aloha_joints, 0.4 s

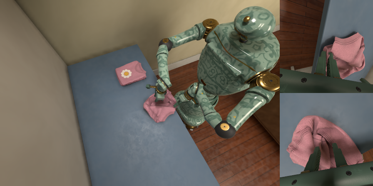R joints 92 9 -90 76 107 -105 -59, 561 -18 99, 14 -5 -99, -34 -94 0, 31. L joints 84 25 -108 125 66 -109 54, 434 74 38, 56 1 -83, 83 0 56, 5. Torso joints 271. Base. Camera 810 319 971, -16 -43 -89, -92 38 -2
[1.462, 0.441, -1.881, 2.185, 1.146, -1.908, 0.938, 0.04, 1.612, 0.155, -1.572, 1.326, 1.870, -1.829, -1.032, 0.28, 0.271, 0.000, 0.000, 0.000]

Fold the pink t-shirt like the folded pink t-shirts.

[1.462, 0.441, -1.882, 2.186, 1.143, -1.909, 0.938, 0.00, 1.594, 0.148, -1.566, 1.305, 1.859, -1.817, -1.069, 0.23, 0.271, 0.000, 0.000, 0.000]
